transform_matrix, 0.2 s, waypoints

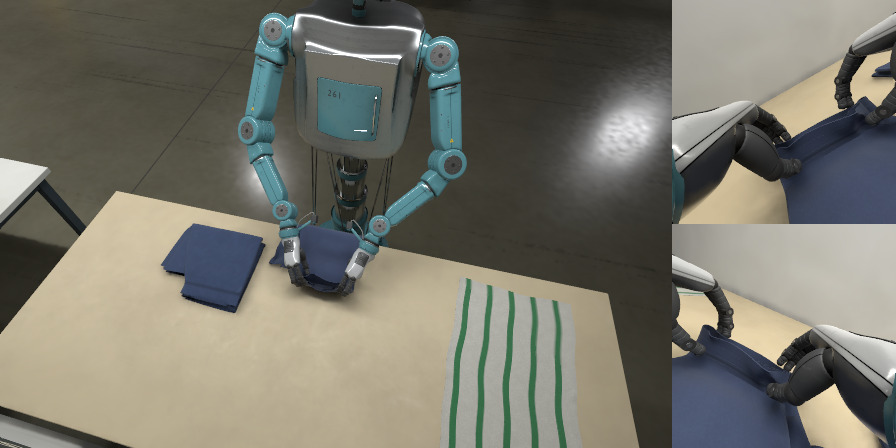R 533 -24 873, 23 44 -87, 96 6 28, 31, tips 15 24 124, 21 70 125, 4 70 125. L 530 101 874, 29 -30 -91, -95 0 -31, 31, tips 15 -24 124, 21 -70 125, 4 -70 125. Base. Camera 1088 225 1951, -58 -16 -80, -27 96 1
right matrix: -0.179 0.957 0.228 0.533 0.897 0.063 0.438 -0.024 0.405 0.283 -0.869 0.873; gripper: 0.031; thumb: 0.015 0.024 0.124; index: 0.021 0.070 0.125; middle: 0.004 0.070 0.125
left matrix: -0.096 -0.951 0.294 0.530 -0.953 0.003 -0.302 0.101 0.287 -0.310 -0.907 0.874; gripper: 0.031; thumb: 0.015 -0.024 0.124; index: 0.021 -0.070 0.125; middle: 0.004 -0.070 0.125
base: 0.000 0.000 0.000

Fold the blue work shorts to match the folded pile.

right matrix: -0.186 0.954 0.234 0.559 0.895 0.067 0.440 -0.022 0.404 0.291 -0.867 0.878; index: 0.020 0.070 0.125; middle: 0.005 0.070 0.125
left matrix: -0.099 -0.949 0.301 0.556 -0.953 0.004 -0.302 0.103 0.285 -0.317 -0.905 0.879; thumb: 0.016 -0.023 0.124; index: 0.021 -0.071 0.125; middle: 0.003 -0.068 0.125
